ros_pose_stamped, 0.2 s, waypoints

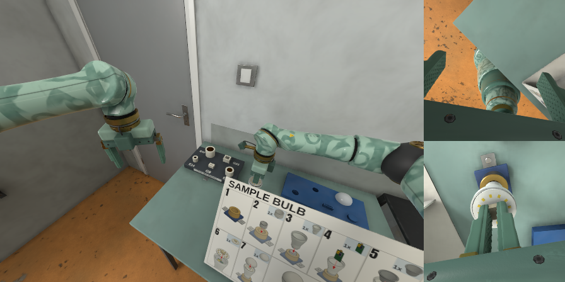R 470 -242 119, 0 0 -100, 82 -58 0, 8. L 452 148 298, 0 0 -100, 0 -100 0, 110. Base. Camera 135 -12 589, 79 -11 -60, -14 -99 0
right_pose: {position: {x: 0.4701, y: -0.2418, z: 0.1194}, orientation: {x: -0.888, y: -0.460, z: 0.000, w: 0.002}}
right_gripper: {position: 0.0084}
left_pose: {position: {x: 0.4516, y: 0.1480, z: 0.2975}, orientation: {x: -1.000, y: 0.000, z: 0.001, w: 0.000}}
left_gripper: {position: 0.1100}
base: {forward: 0.0000, left: 0.0000, turn_left: 0.000}

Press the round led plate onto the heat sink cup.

right_pose: {position: {x: 0.4694, y: -0.2416, z: 0.1146}, orientation: {x: -0.888, y: -0.460, z: 0.000, w: 0.001}}
right_gripper: {position: 0.0002}
left_pose: {position: {x: 0.4515, y: 0.1481, z: 0.2976}, orientation: {x: -1.000, y: 0.000, z: 0.000, w: 0.000}}
